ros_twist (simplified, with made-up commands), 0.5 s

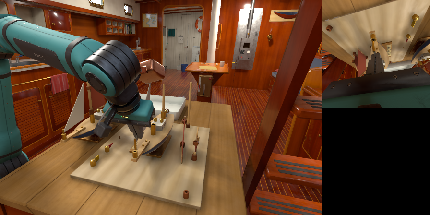R 750 -147 974, 5 50 -86, -100 10 -1, 1. Base. Camera 895 -596 1224, -17 92 -35, 98 18 2

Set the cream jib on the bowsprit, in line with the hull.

twist: {linear: {x: -0.002, y: 0.001, z: -0.009}, angular: {x: 0.00, y: 0.00, z: 0.00}}
gripper: {position: 0.000}
cmd_vel: {linear: {x: 0.000, y: 0.000}, angular: {z: 0.000}}
